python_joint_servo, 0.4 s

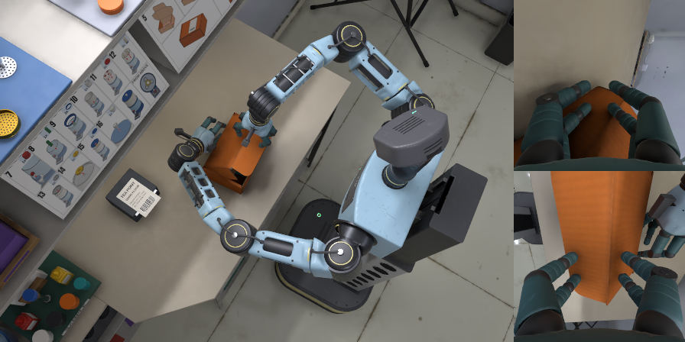R joints 106 19 -94 94 100 -89 73, 458 -9 167, 9 0 -100, 99 4 9, 58, tips 18 -37 131, 19 37 131, -19 37 131, -19 -36 131. L joints 72 19 -79 51 128 -63 104, 592 -12 55, -4 -82 -58, 3 -58 82, 24, tips 19 20 131, 19 -20 131, -19 -20 131, -19 20 131. Torso joints 678. Base. Camera 225 529 1491, 12 -31 -94, -88 -48 5
right.servo_j([1.851, 0.324, -1.637, 1.646, 1.743, -1.550, 1.270])
right.gripper.move(0.058)
right.move_thumb(0.018, -0.037, 0.131)
right.move_index(0.019, 0.037, 0.131)
right.move_middle(-0.019, 0.037, 0.131)
right.move_ring(-0.019, -0.036, 0.131)
left.servo_j([1.255, 0.336, -1.377, 0.890, 2.226, -1.099, 1.817])
left.gripper.move(0.024)
left.move_thumb(0.019, 0.020, 0.131)
left.move_index(0.019, -0.020, 0.131)
left.move_middle(-0.019, -0.020, 0.131)
left.move_ring(-0.019, 0.020, 0.131)
torso.move(0.678)
base.move(0.000, 0.000, 0.000)

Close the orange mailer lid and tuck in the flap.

right.servo_j([1.867, 0.380, -1.729, 1.908, 1.470, -1.407, 1.489])
right.gripper.move(0.057)
right.move_thumb(0.019, -0.037, 0.131)
left.servo_j([1.255, 0.333, -1.377, 0.884, 2.226, -1.102, 1.815])
left.move_thumb(0.019, 0.021, 0.131)
left.move_ring(-0.019, 0.021, 0.131)
